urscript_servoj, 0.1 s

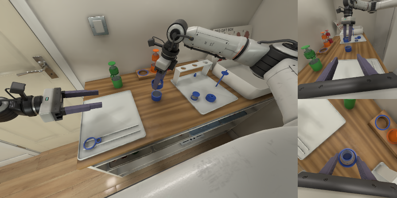R joints 88 49 -81 96 -92 86 6, 529 -222 984, 16 14 -98, 65 -76 0, 65. L joints 56 58 -64 99 -43 47 -72, 491 86 1016, 14 -94 -32, -99 -15 0, 72. Torso joints 373. Base. Head -20 49. Camera 144 -27 1340, 62 -23 -75, -34 -94 0
servoj([1.5443, 0.8495, -1.4138, 1.6701, -1.5978, 1.4953, 0.1119]) # right
rq_move(125) # right
servoj([0.9822, 1.0116, -1.1087, 1.7316, -0.7465, 0.8250, -1.2576]) # left
rq_move(111) # left
set_torso([0.373])
set_base([0.000, 0.000, 0.0000])
set_head([-0.3510, 0.8495])

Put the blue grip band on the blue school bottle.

servoj([1.5014, 0.9068, -1.4024, 1.7265, -1.6180, 1.4097, 0.1096]) # right
rq_move(134) # right
set_base([0.000, 0.000, 0.0003])
